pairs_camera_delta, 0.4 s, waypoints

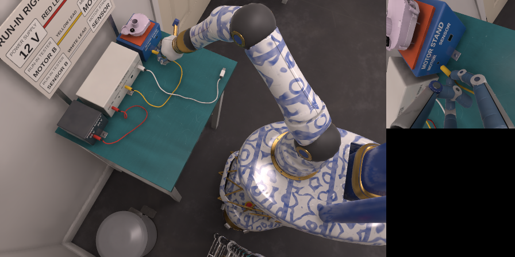R -130 -297 1126, -54 -4 84, 69 55 47, 15, tips 0 28 103, 8 4 145, -8 4 145. Base. Camera 1021, -2 -32 -95

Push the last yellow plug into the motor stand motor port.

position x=-8 y=-4 z=+1 rotation rx=+0.2 ry=+0.0 rz=+0.1 grip=-15 thumb thumb_x=+0 thumb_y=+0 thumb_z=-1 index index_x=-11 index_y=-1 index_z=-5 middle middle_x=+11 middle_y=-1 middle_z=-5 | base forward=+0 left=+0 turn_left=+0.0
